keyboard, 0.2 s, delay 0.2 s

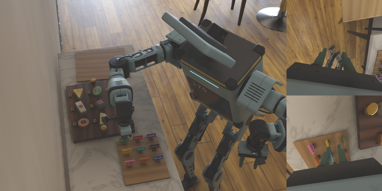R -75 1343 1144, -1 100 1, -23 -1 97, 22. L 450 1259 939, 0 100 0, -99 0 16, 48. Base. Camera 1441, 1 68 73, 100 -1 0

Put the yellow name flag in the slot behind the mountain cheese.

R> x2
